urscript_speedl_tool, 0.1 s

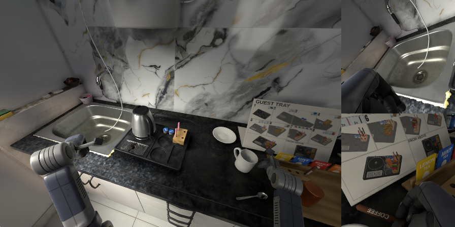R 472 607 364, -20 77 61, 95 0 32, 0, tips 18 34 106, 19 56 108, 6 44 69, -9 40 62, -21 39 56. L -383 466 335, -12 97 22, 48 25 -84, 0, tips 21 -44 80, 17 -48 125, 6 -44 74, -10 -40 66, -22 -39 60. Base. Camera 1472, 0 61 80, 100 0 0

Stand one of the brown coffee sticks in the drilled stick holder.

speedl(in_tool([0.142, -0.005, -0.164, 0.00, 0.00, 0.00]), a=5) # right
rq_move(255) # right
set_thumb([0.000, -0.013, 0.005]) # right
set_index([-0.003, 0.016, 0.003]) # right
set_middle([0.001, 0.001, -0.019]) # right
set_ring([0.001, -0.001, -0.018]) # right
set_little([0.000, 0.000, 0.000]) # right
speedl(in_tool([0.000, 0.000, 0.000, 0.00, 0.00, 0.00]), a=5) # left
rq_move(255) # left
set_thumb([0.000, 0.000, 0.000]) # left
set_index([0.000, 0.000, 0.000]) # left
set_middle([0.000, 0.000, 0.000]) # left
set_ring([0.000, 0.000, 0.000]) # left
set_little([0.000, 0.000, 0.000]) # left
set_base([0.000, 0.000, 0.00])
